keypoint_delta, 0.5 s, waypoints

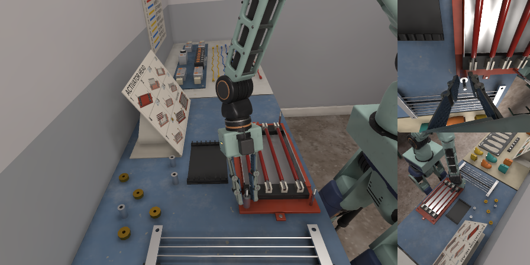R 85 511 431, 8 94 -34, 98 0 22, 28. Base. Camera 564, -5 57 82, 100 8 0

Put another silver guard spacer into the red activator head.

R500482500504500501495500499 B500500500
